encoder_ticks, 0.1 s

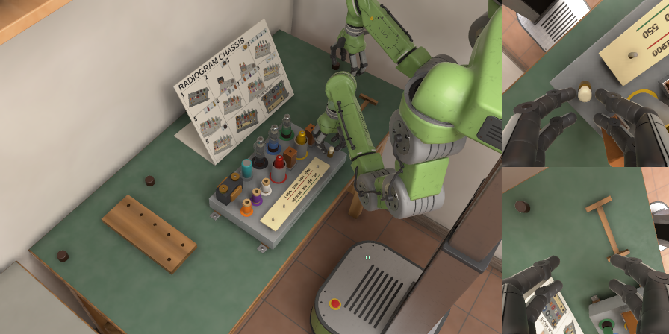R joints 10 -20 76 56 121 147 -47, 476 -267 183, 0 0 -100, -92 38 0, 64, tips 19 -40 146, 18 40 146, -18 40 146, -18 -40 147. L joints -37 -12 37 85 125 142 31, 373 -25 92, 0 0 -100, 65 76 0, 23, tips 18 19 147, 18 -20 147, -18 -19 146, -18 19 146. Torso joints 829. Base. Camera -32 921 1341, 35 -47 -81, -79 -61 1
2163,1825,2907,2689,3426,3717,1518,64,19,-40,146,18,40,146,-18,40,146,-18,-40,147,1626,1907,2468,3021,3468,3663,2403,23,18,19,147,18,-20,147,-18,-19,146,-18,19,146,829,0,0,2048

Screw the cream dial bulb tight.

2163,1825,2907,2689,3426,3717,1518,64,19,-40,147,18,40,146,-18,40,146,-18,-40,147,1640,1931,2415,3062,3450,3686,2701,23,18,19,147,18,-20,147,-18,-19,146,-18,19,147,829,0,0,2048
